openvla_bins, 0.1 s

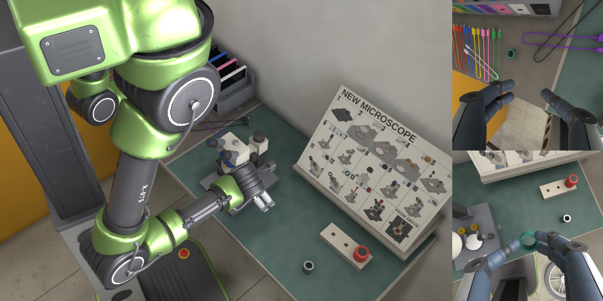R 104 136 1255, 41 48 77, 45 63 -63, 23, tips 0 -20 144, 12 19 146, -12 21 146. L -137 -140 1544, -28 37 89, 66 74 -10, 42, tips 0 30 146, 12 -29 147, -12 -29 147. Base. Camera 1991, 0 -63 -78

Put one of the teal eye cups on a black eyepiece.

113 116 121 128 124 108 16 128 128 128 128 128 128 128 128 128 120 123 148 125 120 98 85 128 128 128 128 128 128 128 128 128 128 128 128
